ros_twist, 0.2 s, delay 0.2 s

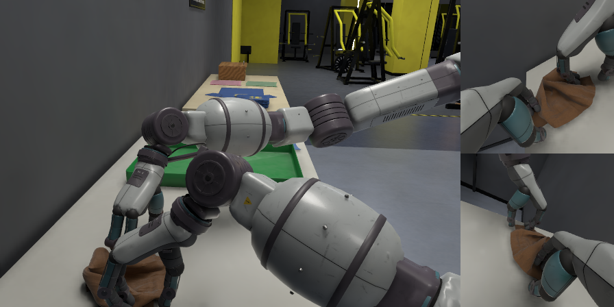R 923 160 25, 0 1 -100, 41 91 1, 38, tips 21 29 153, 30 87 154, 6 87 154. L 869 319 27, 1 0 -100, -98 -19 -1, 38, tips 21 -29 153, 30 -87 155, 6 -87 154. Base. Camera 701 849 465, 6 -95 -32, -100 -7 2

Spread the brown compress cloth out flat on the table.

right_twist: {linear: {x: 0.000, y: 0.000, z: -0.010}, angular: {x: 0.00, y: 0.00, z: 0.00}}
right_gripper: {position: 0.038}
right_thumb: {thumb_x: 0.000, thumb_y: 0.000, thumb_z: 0.000}
right_index: {index_x: 0.000, index_y: 0.000, index_z: 0.000}
right_middle: {middle_x: 0.000, middle_y: 0.000, middle_z: 0.000}
left_twist: {linear: {x: 0.000, y: -0.001, z: -0.008}, angular: {x: 0.00, y: 0.00, z: 0.00}}
left_gripper: {position: 0.038}
left_thumb: {thumb_x: 0.000, thumb_y: 0.000, thumb_z: 0.000}
left_index: {index_x: 0.000, index_y: 0.000, index_z: 0.000}
left_middle: {middle_x: 0.000, middle_y: 0.000, middle_z: 0.000}
cmd_vel: {linear: {x: 0.000, y: 0.000}, angular: {z: 0.00}}
